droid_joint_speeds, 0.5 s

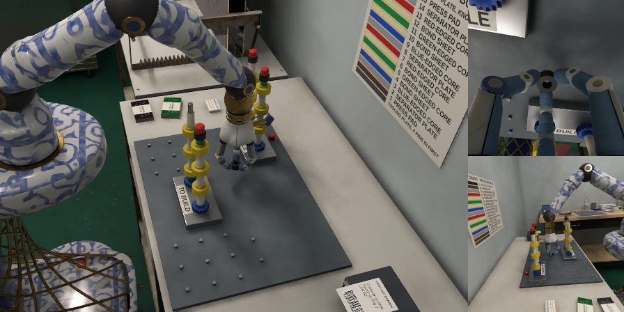R joints 20 50 26 97 -31 40 128, 553 -14 63, 0 0 -100, -28 -96 0, 20, tips 0 -16 146, 17 10 146, -16 9 146. Torso joints 509. Base. Camera 313 -898 913, 19 72 -67, 97 -22 4

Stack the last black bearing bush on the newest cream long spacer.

[0.26, -0.47, 0.24, 0.07, 0.24, 0.40, -0.22, 0.97, 0.000, 0.005, -0.003, -0.007, -0.005, -0.004, 0.008, -0.005, -0.004, -0.002, 0.000, 0.000, 0.000]
